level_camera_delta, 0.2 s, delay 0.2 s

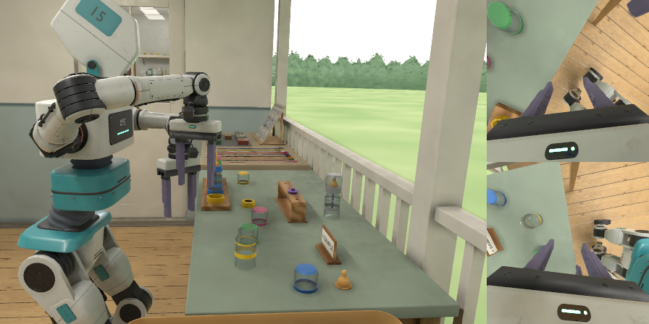R -122 278 1012, 0 100 0, -97 0 23, 70. L -187 405 1139, 0 100 0, -70 0 -71, 78. Base. Camera 493, 0 21 98, 100 -2 0

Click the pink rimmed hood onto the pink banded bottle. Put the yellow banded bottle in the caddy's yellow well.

R500500500500500500500 L499500500500500500500 B594509597
